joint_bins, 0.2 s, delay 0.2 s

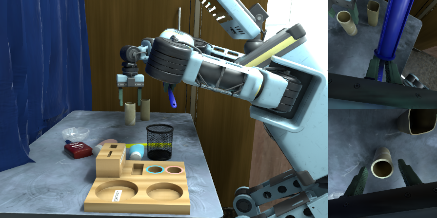R joints 144 2 -112 51 -64 84 -73, 651 -36 98, 1 0 -100, -88 -47 0, 65. L joints 143 34 -87 121 89 -62 34, 471 0 178, 30 -51 -81, -86 -51 0, 15. Torso joints 248. Base. Camera 191 1122 373, 25 -94 -24, -96 -26 3

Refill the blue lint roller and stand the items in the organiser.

122 129 126 131 124 121 130 151 128 128 128 128 128 128 128 0 128 128 128 128
